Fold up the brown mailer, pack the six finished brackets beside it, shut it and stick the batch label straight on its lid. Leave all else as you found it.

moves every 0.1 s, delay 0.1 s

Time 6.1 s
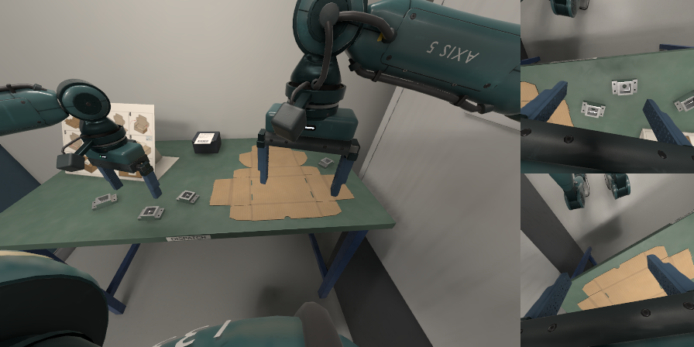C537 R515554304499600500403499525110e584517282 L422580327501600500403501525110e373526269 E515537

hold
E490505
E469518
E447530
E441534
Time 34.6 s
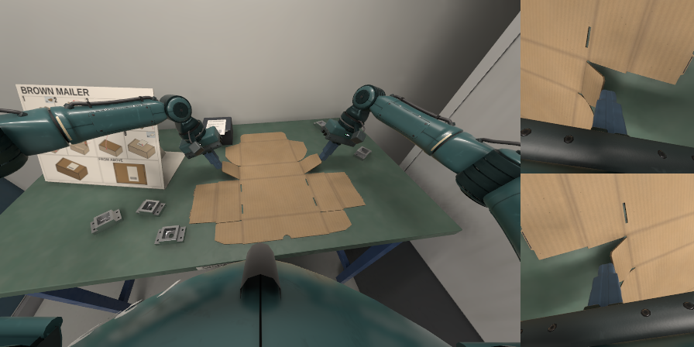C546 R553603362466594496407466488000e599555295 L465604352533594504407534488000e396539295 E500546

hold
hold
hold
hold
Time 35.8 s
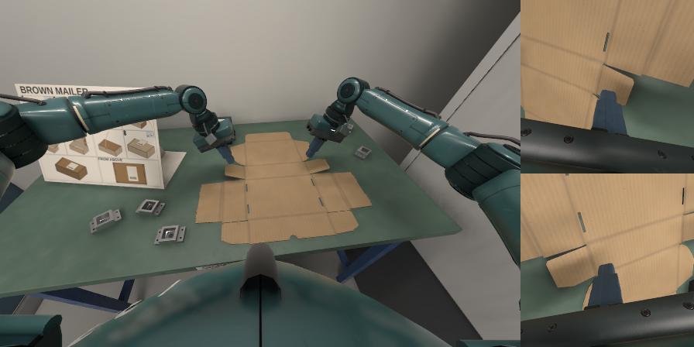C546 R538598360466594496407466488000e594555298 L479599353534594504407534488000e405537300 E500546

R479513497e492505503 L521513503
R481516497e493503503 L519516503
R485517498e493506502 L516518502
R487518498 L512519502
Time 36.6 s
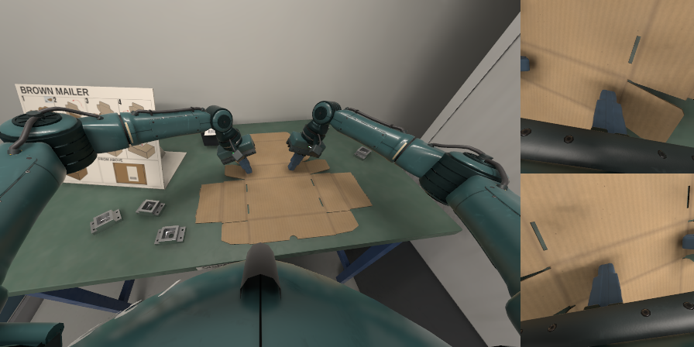C546 R526613358466594496407466488000e588561299 L490614354534594504407534488000e415545304 E500546

R503489500500500499500 L497488499497500501500e503490502
R506476500500500497500 L495477498493501503500
R508464498501500495500 L494470497490502504500
R510459494501499493500 L493467496489502504500
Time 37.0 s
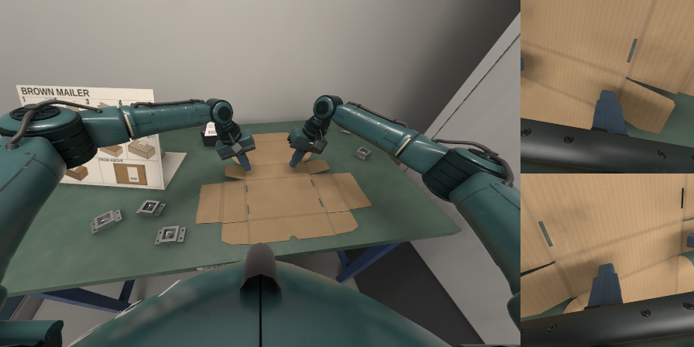C546 R528604357470595496405470488000e589557300 L488606353530595495405529486000e417541305 E500546

R509463482501499492500 L494466494488502505500
R507473467501500491500 L497469490488502506540
R505488456500500491500e520492490 L504478482487503506540
R503500451500500492500e521496488 L510490474487502506540
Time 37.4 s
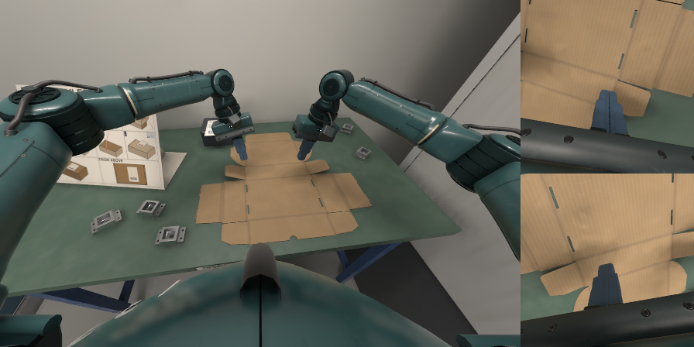C546 R532591345483599498402483487000e596550297 L487593349522595477403519485008e424535307 E500546

R501505450500500493500e518499489 L515501472487502505540e518499504
R501506449500500493500 L519508474488502505540
R500507449500500493500 L522514479488502505540
R497508449500500493500 L524520484489502505540
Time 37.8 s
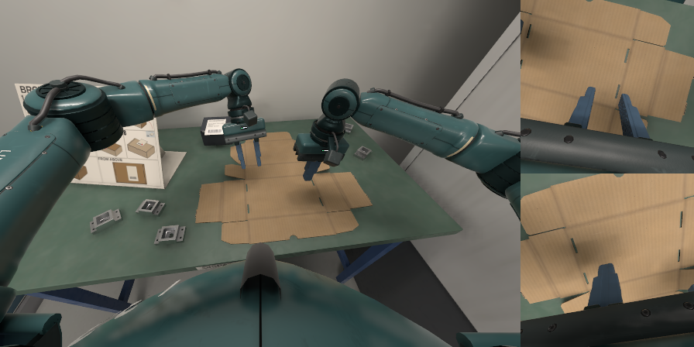C546 R532593320495600500401495487000e603549293 L497596337513589457401507485049e433537308 E500546

R491509451499500494500 L523524487489502505540
R484512454499500496500 L520526489490502504540
R476515458 L514529492494501502540
R470516462 L508530494498500501539
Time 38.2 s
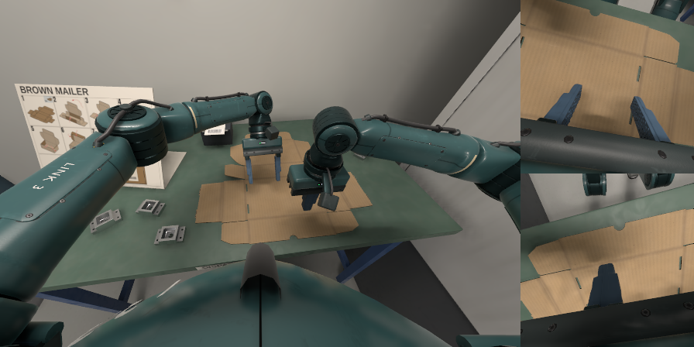C546 R525598303500600501401500487000e599552295 L504606332507584446401500487080e448546308 E500546

R468518465 L503527497
R470520468e468511514 L501521499
R478524477e476513508 L500511499
R488527487 L499508499
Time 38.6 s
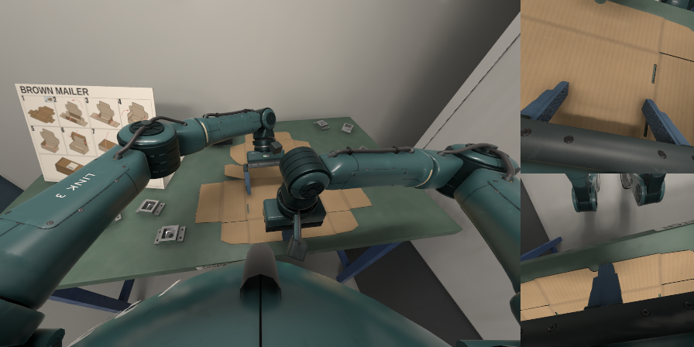C546 R513607290500600501401500487000e587558301 L505613332507584446401500487109e451551308 E500546

R494526495
R498520499
R500511501
hold
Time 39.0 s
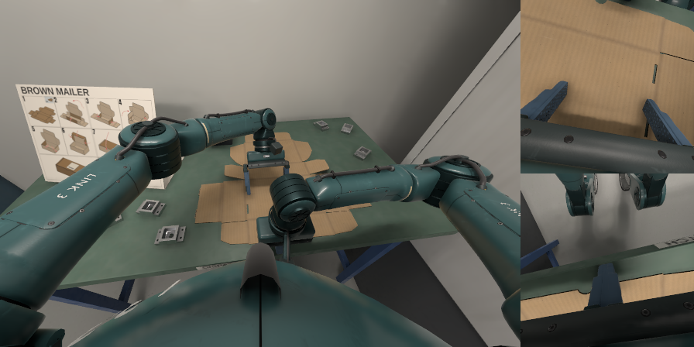C546 R511614288500600500401500487000e585563300 L505613332507584446401500487109e451551308 E500546

hold
R501491502 L497494499504500499500
R504477504500500501500 L494480500509499499460e470477505
R513470513500500502500 L482469504513499498460e456467503
R524472522500500503500 L469468507515499497460e448469499
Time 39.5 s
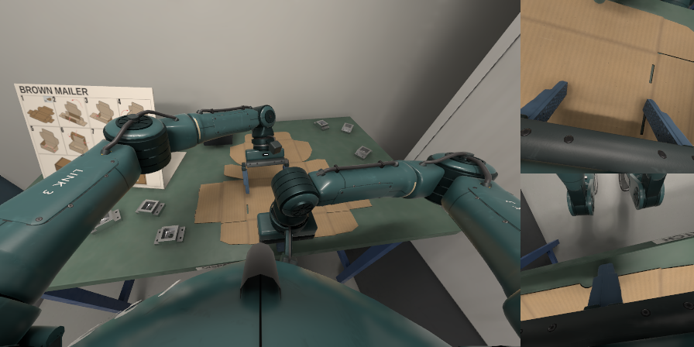C546 R513608289499600500401499487000e589558299 L503608332508588454401502487105e440542309 E500546

R531480531499500503500 L459475511515499497460e444474493
R534487534499500502500 L455482513514499497460e448480489
R536490535500500502500 L453486514514499497460e448486484
R536490536500500502500 L452488516514499498460e453489482
